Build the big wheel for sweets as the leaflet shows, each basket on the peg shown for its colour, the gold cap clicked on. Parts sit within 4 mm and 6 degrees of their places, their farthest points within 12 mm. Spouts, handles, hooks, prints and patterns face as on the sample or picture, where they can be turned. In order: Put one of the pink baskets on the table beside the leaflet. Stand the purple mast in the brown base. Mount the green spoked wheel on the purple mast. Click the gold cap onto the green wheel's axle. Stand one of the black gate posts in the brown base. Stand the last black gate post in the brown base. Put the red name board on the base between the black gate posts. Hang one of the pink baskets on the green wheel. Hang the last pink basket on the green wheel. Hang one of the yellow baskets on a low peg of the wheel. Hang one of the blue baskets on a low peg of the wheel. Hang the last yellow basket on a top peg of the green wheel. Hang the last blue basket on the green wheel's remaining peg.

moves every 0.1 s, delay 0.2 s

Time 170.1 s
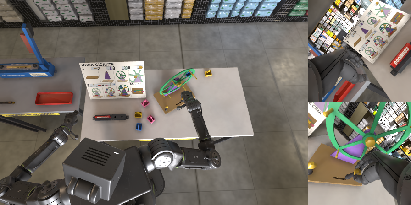C569 R554768364500600510495490599016t512525604i520553605m505554605r491536547l482534543e569723265 L376766327495593537481536409028t513481604i520441605m505440605r492466555l482468550e339711227

R544521537493514501500
R535521529495511500500
R524517518497508500500
R512510509
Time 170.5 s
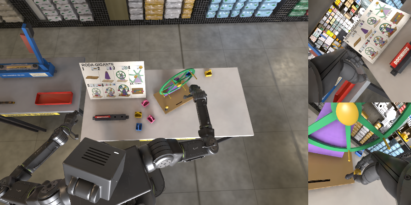C569 R570775378499600501512499599016t512525604i520553605m505554605r491536547l482534543e567722281 L376766327495593537481536409028t513481604i520441605m505440605r492466555l482468550e339711227

R505504502
hold
hold
hold
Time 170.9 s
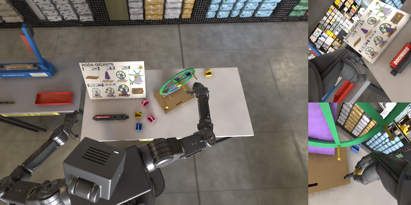C569 R574779381499600500517501599016t512525604i520553605m505554605r491536547l482534543e566723285 L377766327495593537481536409028t513481604i520441605m505440605r492466555l482468550e339711226

R500502500
R499504500t499510497l500501500
R499504500
R500503500
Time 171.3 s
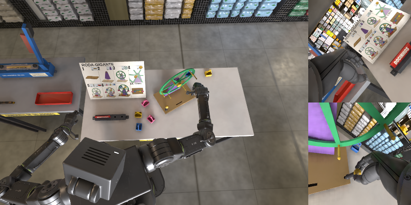C569 R574780381499600500517501599016t512525604i520553605m505554605r491536547l482535543e566723285 L376766327495593537481536409028t513481604i520441605m505440605r492466555l482468550e339711227

R500503499
R500504499
R500504499
Rt502511497
